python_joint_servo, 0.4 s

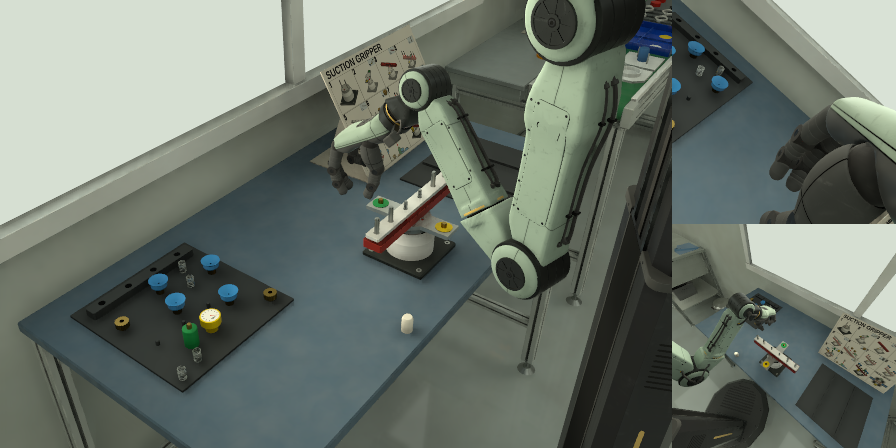R joints 40 -5 140 12 -100 -16, 408 -199 207, -1 -2 -100, 95 -32 -1, 31, tips 19 32 149, 31 81 150, 8 82 150, -13 48 80. Torso joints 737. Base. Camera 202 921 916, 18 -80 -57, -98 -21 -1
arm.servo_j([0.697, -0.084, 2.442, 0.206, -1.745, -0.280])
arm.gripper.move(0.031)
arm.move_thumb(0.019, 0.032, 0.149)
arm.move_index(0.031, 0.081, 0.150)
arm.move_middle(0.008, 0.082, 0.150)
arm.move_ring(-0.013, 0.048, 0.080)
torso.move(0.737)
base.move(0.000, 0.000, 0.000)

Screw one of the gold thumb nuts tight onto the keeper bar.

arm.servo_j([0.413, -0.093, 2.318, 0.090, -1.586, -0.133])
arm.gripper.move(0.033)
arm.move_thumb(0.019, 0.030, 0.149)
arm.move_index(0.031, 0.082, 0.150)
arm.move_ring(-0.013, 0.049, 0.080)
